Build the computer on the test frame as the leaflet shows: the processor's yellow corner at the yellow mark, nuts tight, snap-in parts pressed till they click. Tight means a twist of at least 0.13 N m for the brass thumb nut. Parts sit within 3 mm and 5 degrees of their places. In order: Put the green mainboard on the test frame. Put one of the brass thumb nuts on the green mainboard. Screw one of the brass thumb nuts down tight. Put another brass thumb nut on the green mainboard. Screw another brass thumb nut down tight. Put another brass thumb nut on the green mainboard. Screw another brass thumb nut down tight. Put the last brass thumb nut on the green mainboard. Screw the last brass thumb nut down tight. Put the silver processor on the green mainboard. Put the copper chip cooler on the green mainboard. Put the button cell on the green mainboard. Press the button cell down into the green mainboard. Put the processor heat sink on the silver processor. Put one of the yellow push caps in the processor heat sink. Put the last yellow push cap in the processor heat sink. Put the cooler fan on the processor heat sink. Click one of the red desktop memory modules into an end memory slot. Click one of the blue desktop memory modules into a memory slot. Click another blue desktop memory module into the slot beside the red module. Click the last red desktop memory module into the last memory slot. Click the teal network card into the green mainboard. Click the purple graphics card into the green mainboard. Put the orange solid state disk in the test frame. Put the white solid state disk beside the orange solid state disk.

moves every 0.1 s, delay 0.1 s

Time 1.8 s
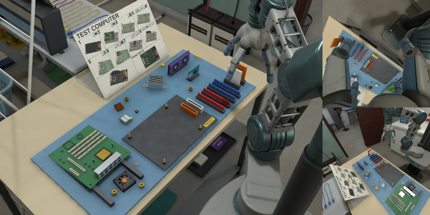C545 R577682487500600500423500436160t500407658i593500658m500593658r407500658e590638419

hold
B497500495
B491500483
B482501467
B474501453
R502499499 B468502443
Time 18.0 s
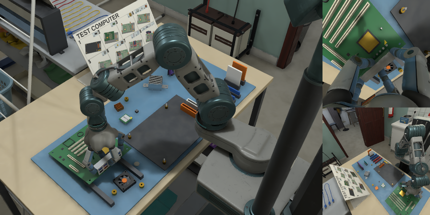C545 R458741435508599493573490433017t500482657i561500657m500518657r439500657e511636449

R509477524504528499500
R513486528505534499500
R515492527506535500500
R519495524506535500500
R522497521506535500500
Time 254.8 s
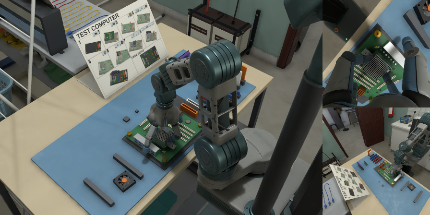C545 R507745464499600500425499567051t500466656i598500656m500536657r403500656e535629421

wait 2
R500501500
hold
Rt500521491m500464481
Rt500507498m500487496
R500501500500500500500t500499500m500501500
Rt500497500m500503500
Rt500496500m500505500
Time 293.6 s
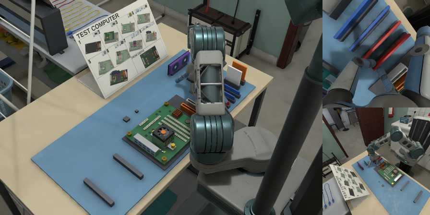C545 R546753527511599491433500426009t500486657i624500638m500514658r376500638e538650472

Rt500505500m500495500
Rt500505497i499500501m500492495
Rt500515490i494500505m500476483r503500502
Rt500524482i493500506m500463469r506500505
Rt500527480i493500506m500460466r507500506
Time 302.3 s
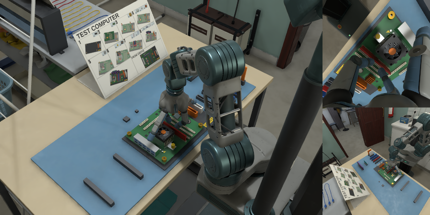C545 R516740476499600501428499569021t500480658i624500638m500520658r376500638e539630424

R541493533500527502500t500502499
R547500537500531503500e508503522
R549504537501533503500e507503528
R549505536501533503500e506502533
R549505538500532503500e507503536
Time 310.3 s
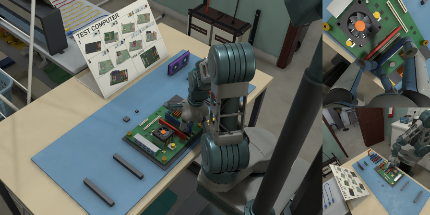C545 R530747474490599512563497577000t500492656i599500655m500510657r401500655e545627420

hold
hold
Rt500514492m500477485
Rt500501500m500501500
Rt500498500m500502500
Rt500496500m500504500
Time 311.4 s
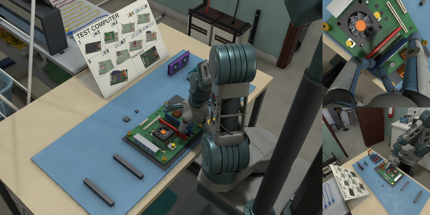C545 R530747474489599513563497577015t500483657i614500647m500517657r386500647e545627420

hold
Ri504500496r496500496
hold
hold
R500491500
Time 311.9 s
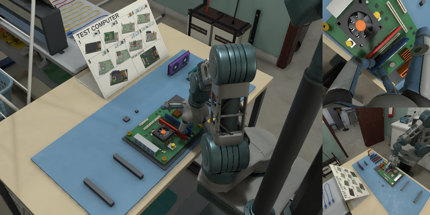C545 R530747474489599513563497577015t500483657i623500639m500517657r377500639e545627420

R500481500
R500471500
R500465500
R500462500
R500462500499499500500
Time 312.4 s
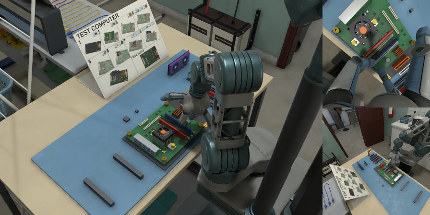C545 R530734474489598513564497577015t500483657i624500638m500517657r376500638e546626410

R499465502499495499500
R498471503499489499500
R494488506498474497500
R492506509498460496500e499500527
R490518512498453496500e498503536
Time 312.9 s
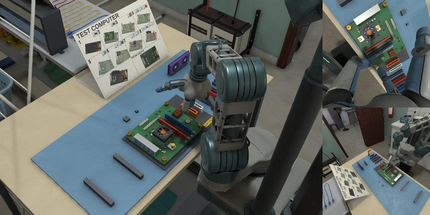C545 R528721475489599509540496592015t500483657i624500638m500517657r376500638e547625404

R491521511498451498500
R490523510498450499500
R490524510498451500500
R491524509498456501500
R493523508498463502500
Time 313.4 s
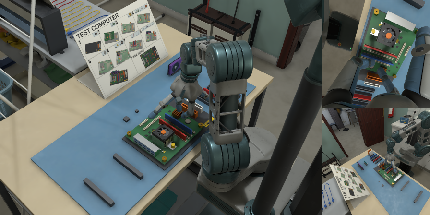C545 R523733480491599494452500588015t500483657i624500638m500517657r376500638e544628423

R495521505499474502500
R497519503500486502500
R499514501500494501500
R499511500
R499510500e501505503
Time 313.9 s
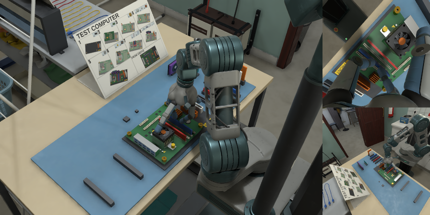C545 R521743482491599489425501567015t500483657i624500638m500517657r376500638e541633435

R500510499
Rm500501501
R499509499t500501500m500498500
Rt500504498i497500503m500493497r503500503
Rt500508496i494500505m500487494r506500505
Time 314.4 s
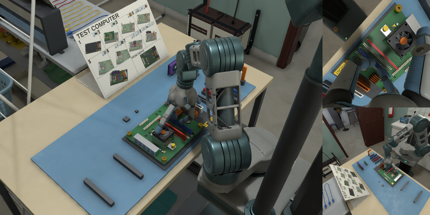C545 R521743482491599490425500567014t500484657i624500638m500517656r376500638e541634435

R499507499t500509496i494500505m500486493r506500505
R498498501t500504499i498500502m500495498r502500502
R500487501500501500500t500495503i503500498m500506503r497500498
R509477506501506500500t500491504i505500495m500511505r495500496
R519474514501513499500m500511505r496500496
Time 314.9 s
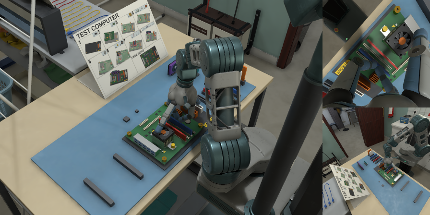C545 R522741482491599489426501568003t500488655i621500641m500510653r379500641e541633434

R532483524500522498500m500507503
R542494532500529498500
R548501536501533498500e504498525
R550504537501534499500e505499530
R550505537501534499500e510503531
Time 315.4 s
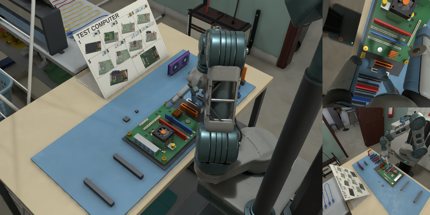C545 R542735497490599496466501594018t500482657i624500638m500518657r376500638e544631439

R551505536501534499500
R551505535501534500500
R549506537501534500500
R549506537502533501500
R548507535502532501500
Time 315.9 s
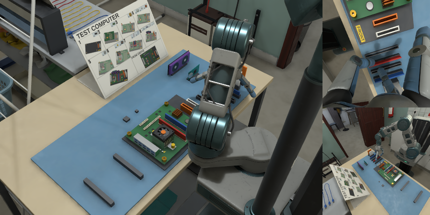C545 R568738517490599503529500596018t500482657i624500638m500518657r376500638e552634457

R542510530501528501500
R534514525501523501500
R522516517502515501500
R512515508501508501500e510511509
R504509503501503500500
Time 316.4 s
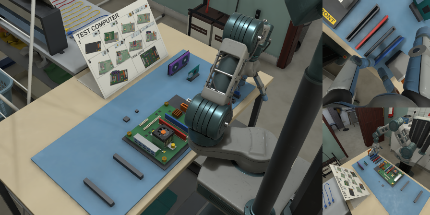C545 R587745530489599508566500576018t500482657i624500638m500518657r376500638e563641472

hold
R499500500
hold
hold
hold
R500507500
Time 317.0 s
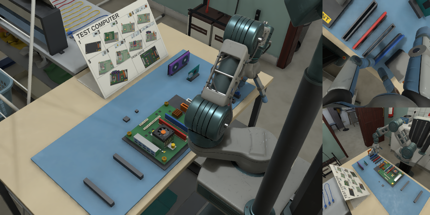C545 R587746531490599509567500575018t500482657i624500638m500518657r376500638e564642473

R500514500
R500516500
R500513500
R500508500
hold
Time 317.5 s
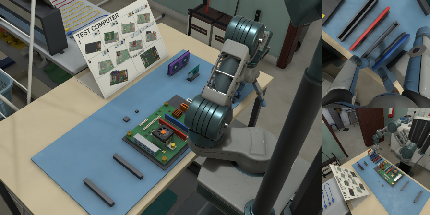C545 R587753531490599509567500575018t500482657i624500638m500518657r376500638e565645475

hold
Rt500505500m500495500
hold
Rt500505500m500495500
Rt500505500m500495500
Rt500505500m500495500
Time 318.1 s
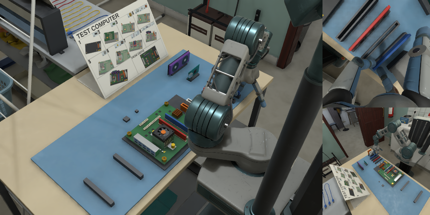C545 R587753531490599509567500575009t500486657i624500638m500514657r376500638e565645475

Rt500505500m500495500
Rt500505497m500492495r500500501
Rt500515489i497500502m500476483r503500503
Rt500524481i494500505m500463469r507500506
Rt500527480i493500506m500461466
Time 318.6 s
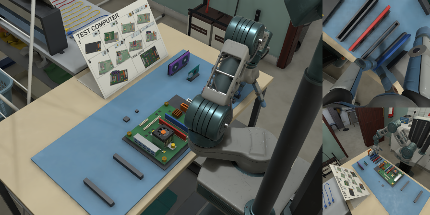C545 R587753531490599509567500575001t500491657i623500639m500510657r377500639e565645475

Rt500526481i493500505m500462467r507500505
Rt500525482i493500505r507500505
Ri493500505r507500505
Ri493500505r507500505
Ri493500505r507500505
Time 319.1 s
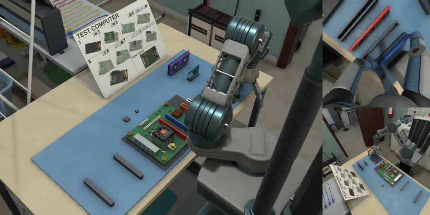C545 R587753531490599509567500575000t500491656i613500647m500509656r387500647e565645475

R500498500i493500504r507500504
R500491500i493500504r507500504
R500482499i494500503r507500504
R498472497i494500503r507500504
R494463494
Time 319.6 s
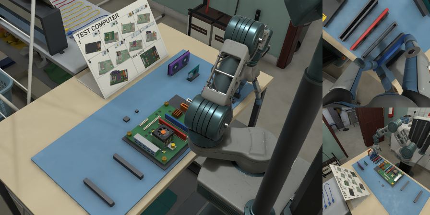C545 R587749531490599509567500575000t500491656i602500654m500509656r398500653e564643474

R483461483499500500500
R473463472498500499500
R465470464498500498500
R461477461498500498500
R459483459497500498500
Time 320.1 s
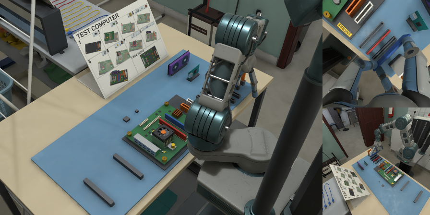C545 R577730520492599508567499574000t500491656i599500655m500509656r402500656e553632457

R458486458e481490451
R458490457497500498500
R458491456497500498500
R458492457497500498500
R458493457497499498500
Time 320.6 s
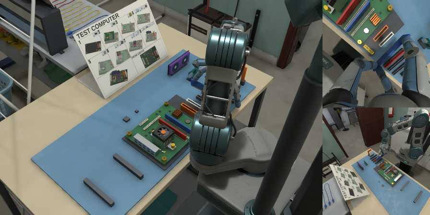C545 R555723497496600505567499574000t500491656i598500655m500509656r402500656e543627431

R458494457497499498500
R458497458
R462503462498500499500
R468511467498500499500
R481519481
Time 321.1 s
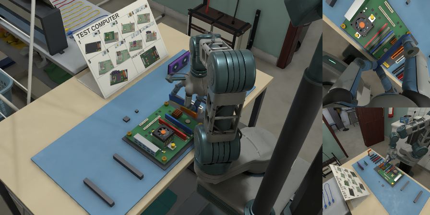C545 R533721475499600502567499574000t500491656i598500655m500509656r402500656e543625410

R493525493
R499528500
R500527501
R500524500
R500519500500500500500
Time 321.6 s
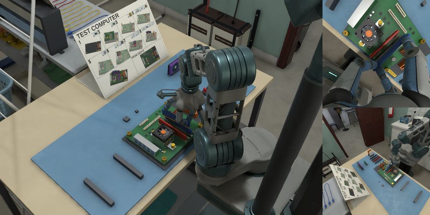C545 R528734470500600500567500574000t500491656i598500655m500509656r402500656e542626414

R500511500e501503508
Ri499500500m500461466
R501500499
hold
hold
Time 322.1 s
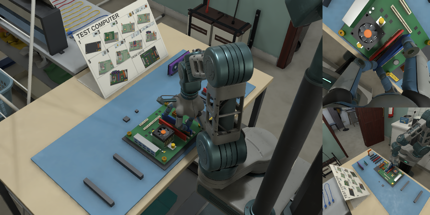C545 R528740470500600500567500574000t500491656i598500656m500509656r402500656e542626418

hold
R501503499502499500500
R501507499504499500500
R500507499
R499506501
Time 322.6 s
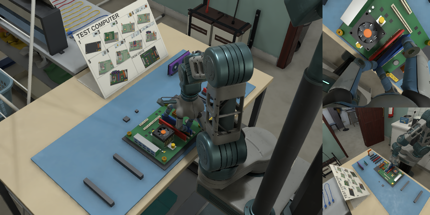C545 R528741470500600503566498575000t500491656i597500656m500509656r402500656e542626418

R498505502e501503505
R498503502
R499500501
hold
hold
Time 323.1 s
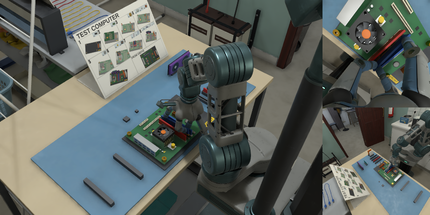C545 R527743470500600504566497575000t500491656i597500656m500509656r402500656e542627419

R499500500500500500500t500519488m500469476
Rt500507496m500488493
Rt500499500m500501500
Rt500497500m500503500
Rt500496500m500504500
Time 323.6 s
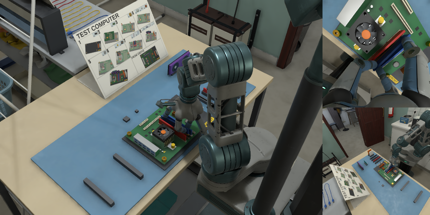C545 R527743470500600503566497575002t500490656i597500655m500511657r402500656e542627419

hold
Ri505500498r495500498
Rt500498500i513500493m500502500r485500491
Rt500498501i515500491r485500491
Rt500498501i514500491m500502501r487500491
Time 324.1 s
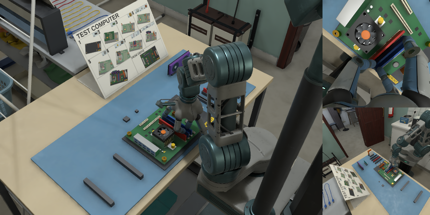C545 R527743470500600503566497575010t500486656i602500653m500515657r397500654e542627419

Rt500498501i512500491r488500491
Ri509500493r490500492
Ri507500495r493500494
hold
Ri503500498
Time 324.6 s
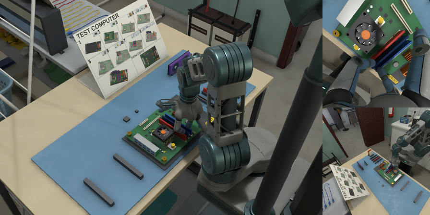C545 R527743470500600503566497575014t500484657i620500641m500517658r379500641e542627419

Ri501500499
Rt500498501
hold
R500497500
R500489500
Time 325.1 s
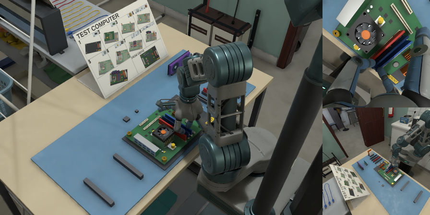C545 R527743470500600503566497575014t500484657i623500639m500517658r377500639e542627419

R500480500
R500470500t500501500i501500499r499500499
R500465501500498500500
R499466502499493500500
R497474503498484500500
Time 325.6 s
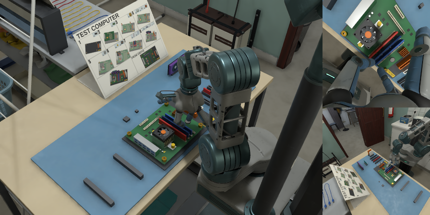C545 R527731470500600504565497576015t500483658i623500639m500517658r377500639e545626411

R494490506498469500500
R492505509498457500500
R491513510498452501500
R490516510498451502500
R490517510499450502500e495506523
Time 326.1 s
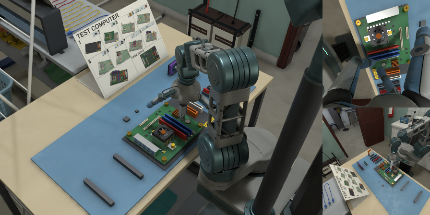C545 R524727474498600500511500599014t500483658i624500638m500517658r376500638e543626414

R491517509499451502500e496508522
R492518508499456503500
R493520507500464503500
R495519505500476502500
R498516502500487501500
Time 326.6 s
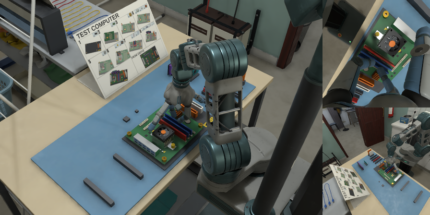C545 R519737478496600495434501575014t500483658i624500638m500517658r376500638e540630426

R499513501
R500511500
R500510499
R500510498
R499510498m500501500
